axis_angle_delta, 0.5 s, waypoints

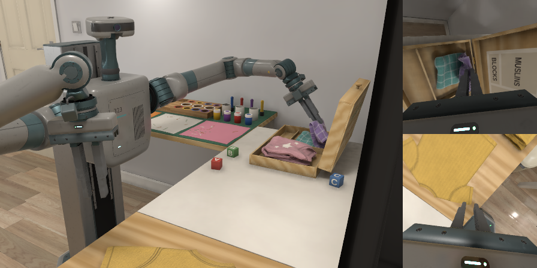R 434 -444 183, 8 0 -100, -86 -50 -7, 24. L 668 532 106, 61 0 -79, 79 0 61, 6. Base. Camera 980 -897 549, -49 80 -33, 85 52 -1

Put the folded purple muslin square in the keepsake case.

right position: 0.0 0.0 0.0; rotation: 0.95 -0.31 -0.03 0.1
left position: -2.7 0.0 -1.9; rotation: 0.00 -0.99 -0.17 0.3; gripper: 0.7
base: 0.0 0.0 0.0
